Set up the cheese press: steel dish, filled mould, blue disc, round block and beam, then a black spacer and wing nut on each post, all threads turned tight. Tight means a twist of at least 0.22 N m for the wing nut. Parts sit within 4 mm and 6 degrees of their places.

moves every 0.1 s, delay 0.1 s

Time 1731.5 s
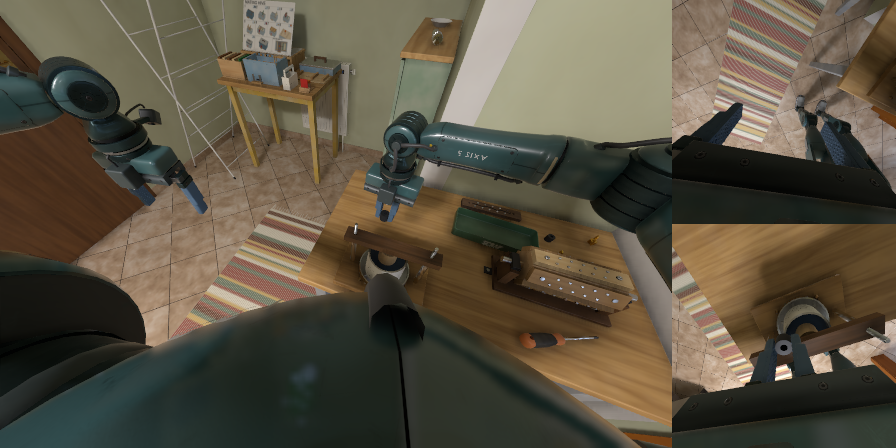C551 R524605341500600500588500452021e585544297 L413585330499600500598501482110e367524270

R463474491500491500500
R473489494500494500500
R485503497500497500500
hold
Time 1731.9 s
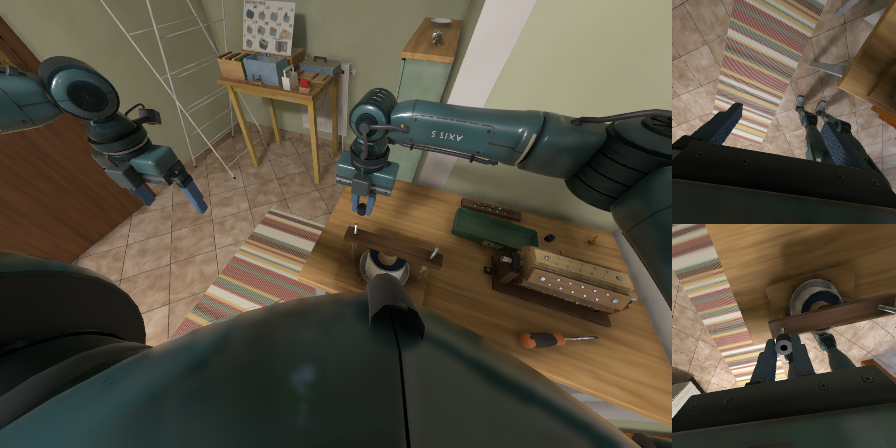C551 R511597338501600501593500462021e576538301 L413585330499600500598501482110e367524270

R499502500500499501500
hold
hold
hold
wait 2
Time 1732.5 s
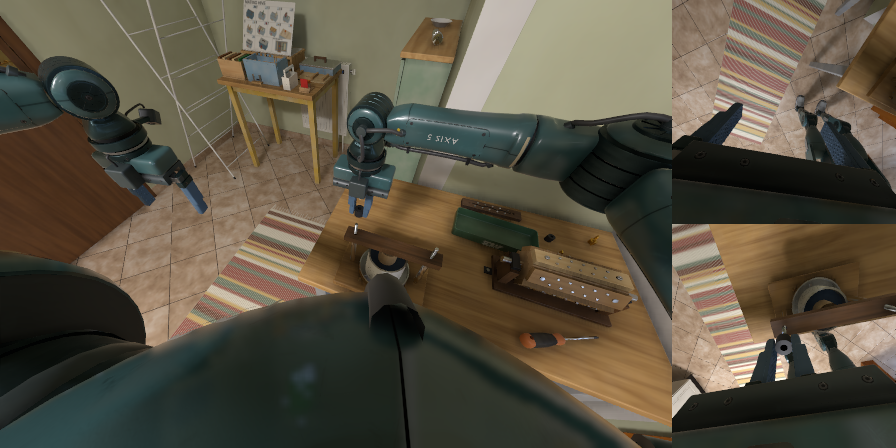C551 R510598338500600501593500464021e575539301 L413585330499600500598501482110e367524270

R498504497
R497508495
R498510496
R499510498
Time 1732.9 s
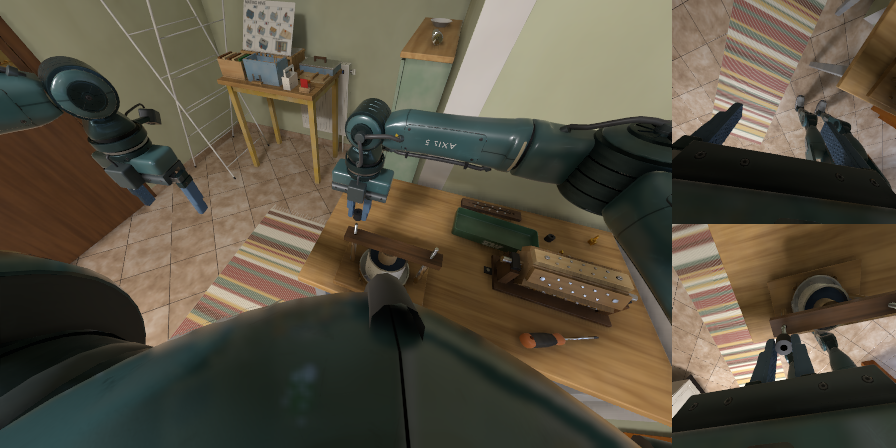C551 R509600337500600501593500464021e575540301 L413585330499600500598501482110e367524270

R499511499
R500511500
R500508501
R500506501
